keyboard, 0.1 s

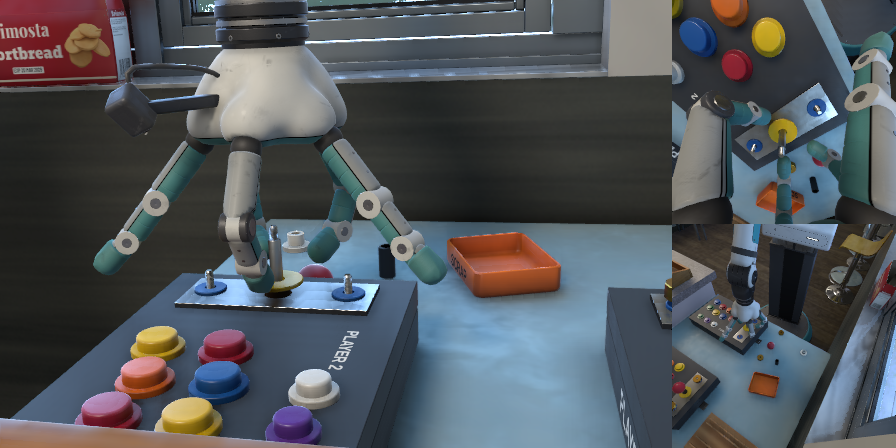R -49 178 510, -1 100 -3, 23 3 97, 58, tips 0 -37 139, 110 -35 132, 22 30 138, -21 30 139, -110 -36 132. Base. Camera 1050, -1 28 96, 100 5 0

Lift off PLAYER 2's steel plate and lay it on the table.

> f5 x1
